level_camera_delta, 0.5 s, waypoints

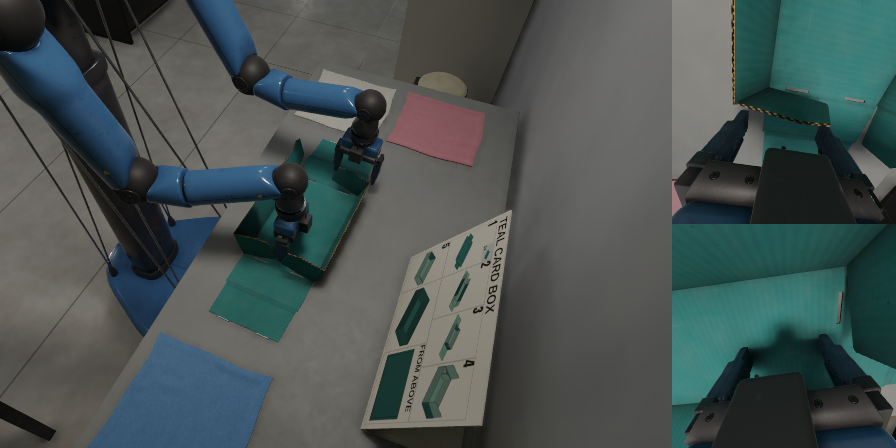R -49 919 625, 1 100 0, -34 0 -94, 93. L 108 880 834, -5 100 3, -92 -6 39, 94. Base. Camera 934, 5 80 60, 100 -6 0

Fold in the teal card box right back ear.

R499515500500500500501 L428462552491500480500 B500500500
